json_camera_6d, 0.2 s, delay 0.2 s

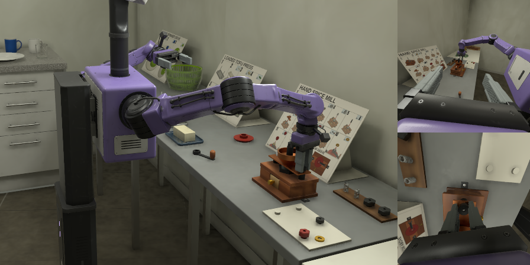R 347 114 1792, -3 95 32, -76 19 -62, 24. L -80 -284 2191, 63 33 -70, -78 24 -58, 94. Base. Camera 784, 3 -95 -32
{"right": {"position": [0.347, 0.114, 1.792], "rotation": [0.650, 0.265, -0.712, -0.759, 0.186, -0.624], "gripper": 0.024}, "left": {"position": [-0.080, -0.284, 2.191], "rotation": [0.024, -0.911, -0.411, -0.779, 0.240, -0.579], "gripper": 0.094}, "base": [0.000, 0.000, 0.000]}

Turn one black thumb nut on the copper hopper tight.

{"right": {"position": [0.347, 0.114, 1.793], "rotation": [-0.312, 0.297, -0.902, -0.949, -0.131, 0.286], "gripper": 0.019}, "left": {"position": [-0.080, -0.284, 2.192], "rotation": [0.024, -0.911, -0.411, -0.779, 0.240, -0.579], "gripper": 0.094}, "base": [0.000, 0.000, 0.000]}
